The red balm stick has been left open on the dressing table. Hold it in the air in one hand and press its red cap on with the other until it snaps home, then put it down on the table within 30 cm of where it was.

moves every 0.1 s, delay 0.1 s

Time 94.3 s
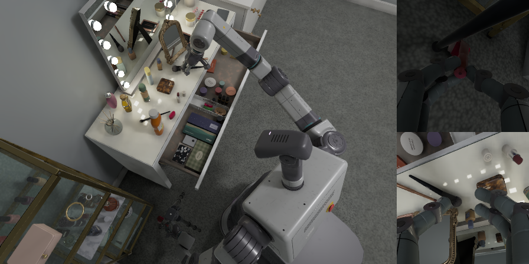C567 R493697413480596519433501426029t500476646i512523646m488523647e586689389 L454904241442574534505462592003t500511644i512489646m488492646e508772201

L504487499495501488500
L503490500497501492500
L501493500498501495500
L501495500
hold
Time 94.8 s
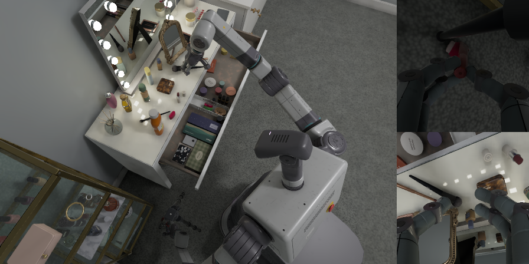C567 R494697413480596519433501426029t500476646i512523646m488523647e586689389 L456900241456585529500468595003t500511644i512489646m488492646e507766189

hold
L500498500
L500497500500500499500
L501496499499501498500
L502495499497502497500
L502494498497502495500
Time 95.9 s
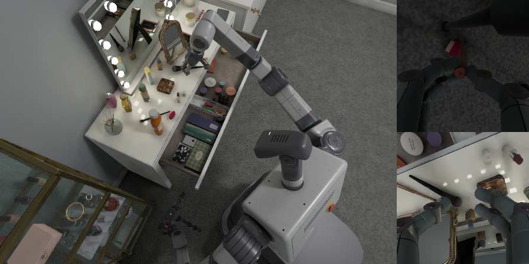C567 R493698413480596519433501426029t500476646i512523646m488523647e586689389 L460897238469592524505477597003t500511644i512489646m488492646e498758186

L515496487496507497500
L516497487497506498500
L517498487498505498500
L517498485498504499500
L518497486499503500500t500482491i500518492
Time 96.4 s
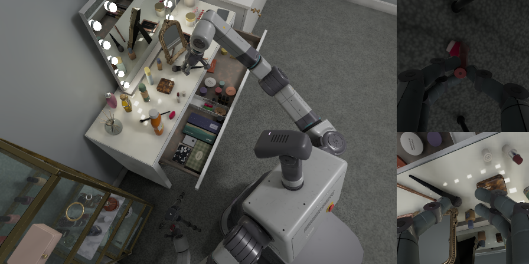C567 R493697413480596519433501426029t500476646i512523646m488523647e586689389 L468896231477595520516483597003t500511644i512489646m488492646e493753184

L516498487499503500500
L512498490
L507498494500501500500
hold
hold
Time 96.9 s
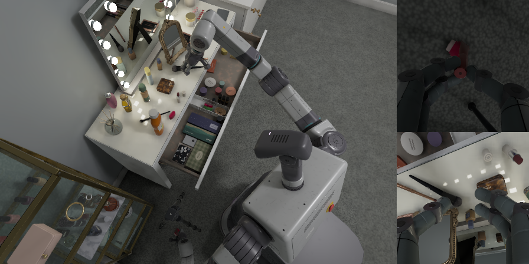C567 R494697413480596519433501426029t500476646i512523646m488523647e586689389 L475896225478595520520485597003t500511644i512489646m488492646e495751180

hold
hold
hold
L500499499
L500500499
hold
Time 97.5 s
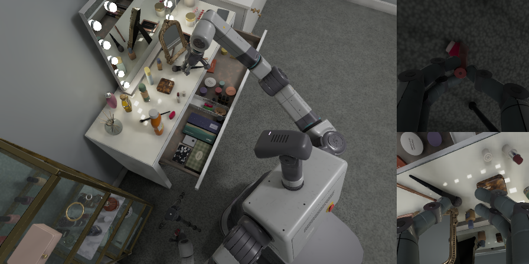C567 R494697413480596519433501426029t500476646i512523646m488523647e586689389 L475896225478595520520485597003t500511644i512489646m488492646e496751180

hold
hold
L506499496
L513499490499500501500
L520498485498499501500
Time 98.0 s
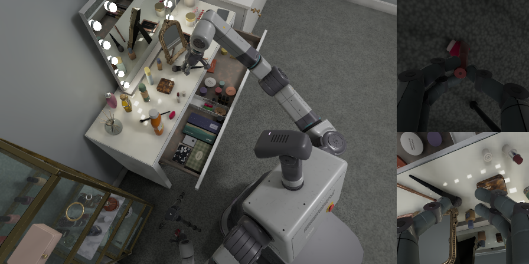C567 R493697413480596519433501426029t500476646i512523646m488523647e586689389 L477896224478596519520485597003t500511644i512489646m488492646e496752180

L525497482498499502500
L527498479498499502500
L526498480
L523498482499499501500
L519498485498499502500
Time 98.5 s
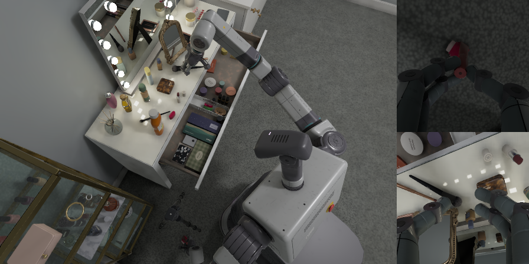C567 R494697413480596519433501426029t500476646i512523646m488523647e586689389 L490896214475596516519488598003t500511644i512489646m488492646e500750175

L516499489
L511499492
L505498496
hold
hold
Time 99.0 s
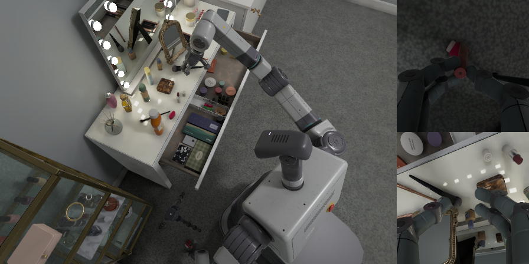C567 R494697413480596519433501426029t500476646i512523646m488523647e586689389 L496896209474595514518490598003t500511644i512489646m488492646e503750173

L497490502499500500500
L493480504
L489469504501501501500
L488461502503502501500
L487455500504504501500
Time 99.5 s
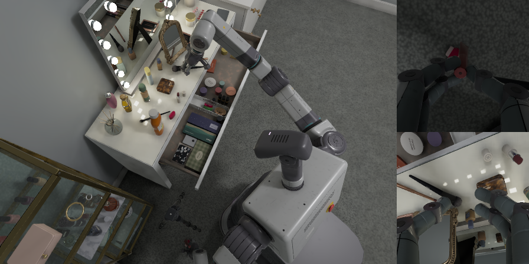C567 R493697413480596519433501426029t500476646i512523646m488523647e586689389 L493886211473595515519490598003t500511644i512489646m488492646e498744171

L487451498505506501500
L487449497506506501500
L485450499505506501500
L484450500504505500500
L482450502504503499500
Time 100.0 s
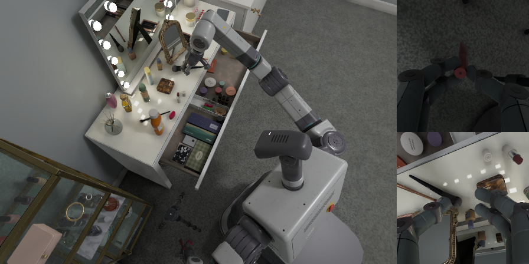C567 R493697413480596519433501426029t500476646i512523646m488523647e586689389 L485859210474593526529482594003t500511644i512489646m488492646e485718168

L481451504502502498500
L479451506501500498500
L478452507500498497500
L478453508499497497500
L477451509499496497500
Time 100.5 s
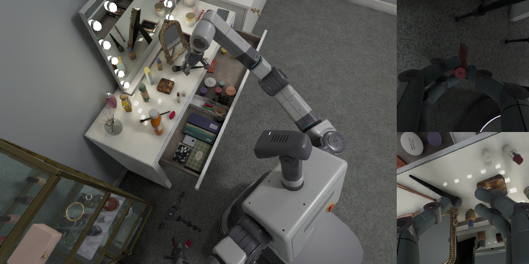C567 R493697413480596519433501426029t500476646i512523646m488523647e586689389 L473833213478594528528479594003t500511644i512489646m488492646e475690176

L479454509498495496500
L478452509498493496500
L479452509498492496500
L480451507497490497500
L481450506497489497500e535471485
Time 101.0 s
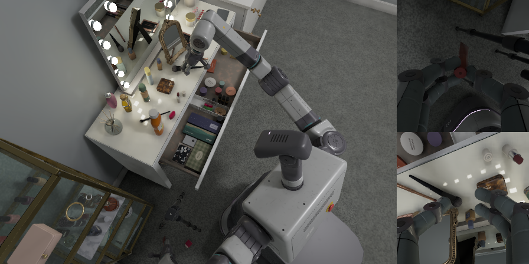C567 R493697413480596519433501426029t500476646i512523646m488523647e586689389 L461807218481596521515481597003t500511644i512489646m488492646e481662182

L484450505497487496500e532473490
L486450504498486497500e529472499
L489447500498484498500
L494449497499483499500
L498451494500482500500
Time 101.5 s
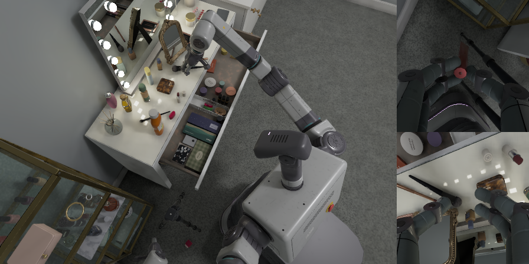C567 R493698413480596519433501426029t500476646i512523646m488523647e586689389 L453780219482598511487486598003t500511644i512489646m488492646e500644178

L501454492500482501500e537481499
L504460491500484501500e539495485
L505464491501486501500e542515467
L506466491501486502500e542533456
L506468492502486502500e539545455
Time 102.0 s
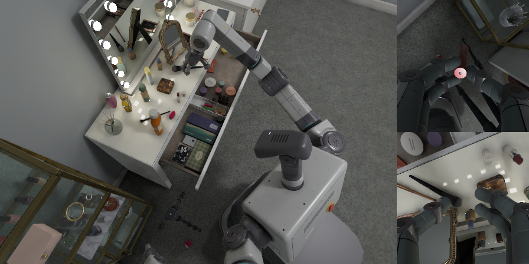C567 R494697413480596519433501426029t500476646i512523646m488523647e586689389 L454758215478597506458485589003t500511644i512489646m488492646e525639171

L506467492502487502500e534554459
L507466494502487502500e528560464
L508465497504487503500e520562471
L507463502506488503500e510558478
L503462513509491504500e495553484
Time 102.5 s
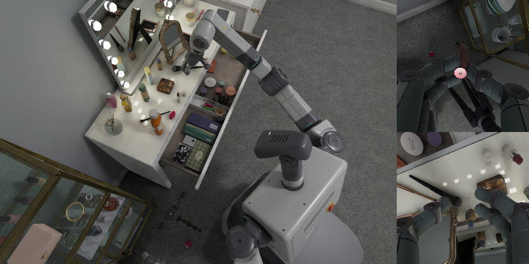C567 R494697413480596519433500426029t500476646i512523646m488523647e586689389 L458740212471596506437477574003t500511644i512489646m488492646e547669150

L498464526511496504500e477551488
L493472537511503504500e462541493
L491478545512507503500e455524498
L492483547511509502500e456508502
L495483549510509502500
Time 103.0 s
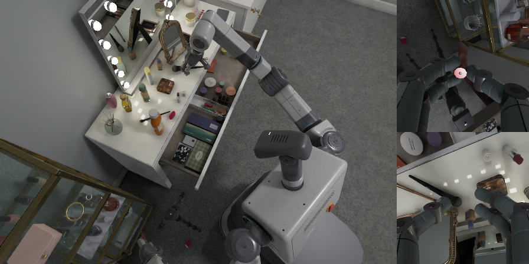C567 R493697413480596519433501426029t500476646i512523646m488523647e586689389 L455725230466590526440458568003t500511644i512489646m488492646e536693144

L499483548508508501500e456492508
L504481548506506500500e454491511
L510479546504504499500e451494514
L514478544503502499500e448497519
L518476543502500498500e444498525
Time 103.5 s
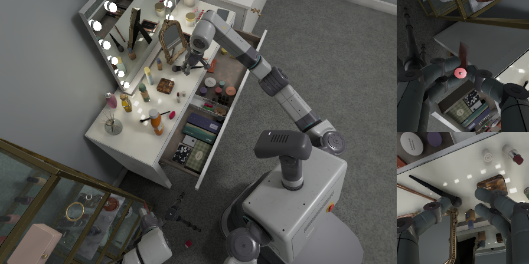C567 R493698413480596519433501426029t500476646i512523646m488523647e586689389 L456715257470587539447451569003t500511644i512489646m488492646e513691149

L520477539e445501529
L518482531501499499500e454504529
L514486521501499499500
L508491509
hold
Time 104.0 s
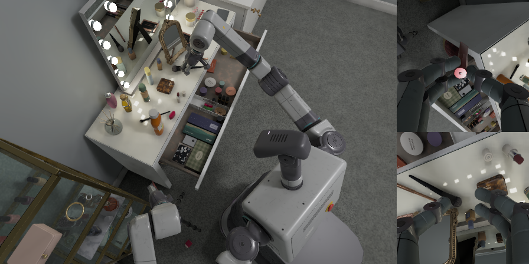C567 R493698413480596519433501426029t500476646i512523646m488523647e586689389 L465706274472587541445451568003t500511644i512489646m488492646e489691162

hold
hold
hold
hold
hold
L502499500
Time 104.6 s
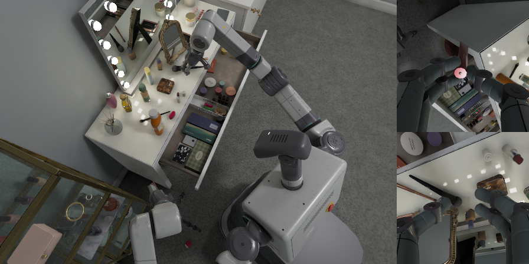C567 R494697413480596519433501426029t500476646i512523646m488523647e586689389 L465706274472587541445451568003t500511644i512489646m488492646e488692163

hold
hold
hold
L508493509
L515487520
L521483531501500501500
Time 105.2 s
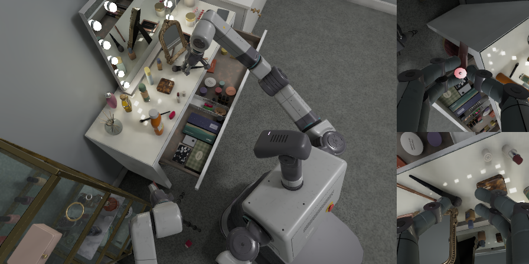C567 R494697413480596519433501426029t500476646i512523646m488523647e586689389 L466705275472587541445451568003t500511644i512489646m488492646e486692165

L526481537502501502500e450509561
L529481540503502504500
L530482541504504507500
L530487542505506510500
L529490544506507512500
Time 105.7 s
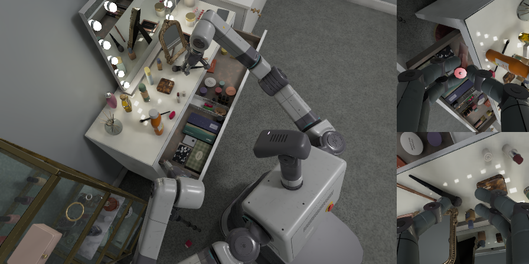C567 R493697413480596519433501426029t500476646i512523646m488523647e586689389 L479696295468583545450445567003t500511644i512489646m488492646e463695196

L527493545507506514500
L524495544507505516500
L522497544507502517500e497482549
L519498544507499517500e501475545
L516499541507496516500e507471545
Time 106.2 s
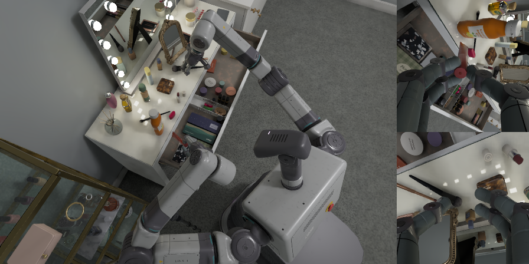C567 R493697413480596519433501426029t500476646i512523646m488523647e586689389 L492693320452566558474427563003t500511644i512489646m488492646e456689228

L513502540507494516500e512467544
L511503540506493516500e517465545
L510504539506492515500e523465546
L508507540506492515500e530463546
L507508542506493516500i500519491m500512495e536464545
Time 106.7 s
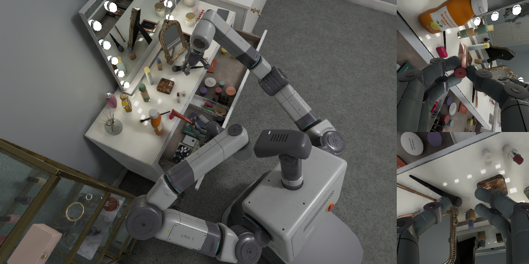C567 R494697413480596519433501426029t500476646i512523646m488523647e586689389 L499695343429541557492415552003t500511644i512489646m488492646e465669254

L506511544505494516500e541471547
L505515547505495516500e542487551
L506515548505498515500e541495547
L506518547503501513500e539501542
L506518546502505511500e529508533
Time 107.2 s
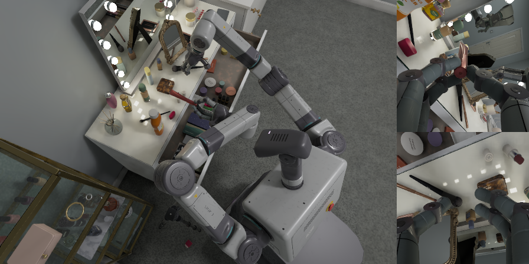C567 R494698413480596519433500426029t500476646i512523646m488523647e586689389 L502701369415511552514411543003t500511644i512489646m488492646e488655280

L506520546500508510500
L504520546499510508500
L501519546498511506500
L494512540498509503500
L488505532499505501500
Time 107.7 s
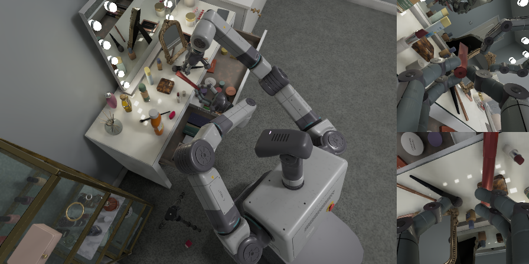C567 R494698413480596519433500426029t500476646i512523646m488523647e586689389 L504712395423495563536415538003t500511644i512489646m488492646e501662295

L486500522499503500500
L489498513
L493497505
hold
hold
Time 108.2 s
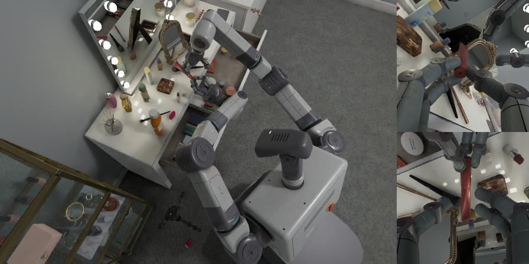C567 R494697413480596519433500426029t500476646i512523646m488523647e586689389 L499713407426495567539416538003t500511644i512489646m488492646e501666297

L500499499
R500500498
R499505498
R499511498
R499516498
